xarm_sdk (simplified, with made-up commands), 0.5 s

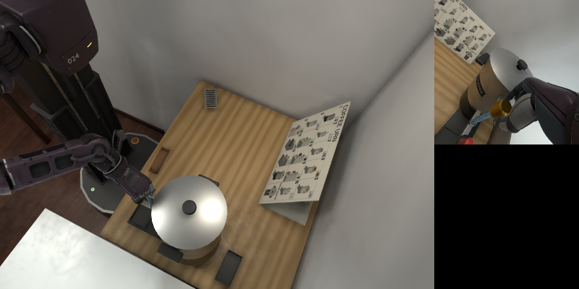R 457 -193 330, 0 0 -100, 100 4 0, 21, tips 14 16 105, 12 62 106, 6 37 54, -8 35 48, -18 35 43. Base. Camera 749 -350 1152, -21 42 -88, 85 53 5
arm.set_servo_cartesian([457.2, -193.1, 330.4, -179.9, -0.1, 92.3])
arm.set_gripper_position(225)
arm.move_thumb(14.2, 15.9, 104.7)
arm.move_index(12.1, 62.3, 105.8)
arm.move_middle(5.7, 37.3, 53.5)
arm.move_ring(-8.3, 35.0, 47.8)
arm.move_little(-18.3, 34.8, 43.2)
base.move(0.0, 0.0, 0.0)

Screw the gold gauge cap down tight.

arm.set_servo_cartesian([456.8, -192.3, 330.9, -179.8, 0.1, 137.9])
arm.set_gripper_position(236)
arm.move_thumb(13.1, 15.3, 104.7)
arm.move_index(12.4, 63.6, 105.8)
arm.move_middle(4.8, 36.7, 61.9)
arm.move_ring(-8.2, 34.0, 54.8)
arm.move_little(-18.3, 33.6, 47.9)
base.move(0.0, 0.1, 0.0)
